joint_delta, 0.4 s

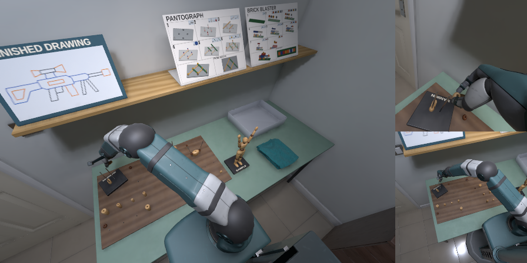R joints -32 58 78 5 28, 648 395 202, -8 28 -96, 99 17 -3, 5, tips 15 32 124, 16 60 126, 7 45 63. Torso joints 755. Base. Head -28 47. Camera 11 136 947, 61 -32 -73, -46 -89 0

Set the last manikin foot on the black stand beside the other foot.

R492527422610511495t502510497i501490497m500500500 B500500500
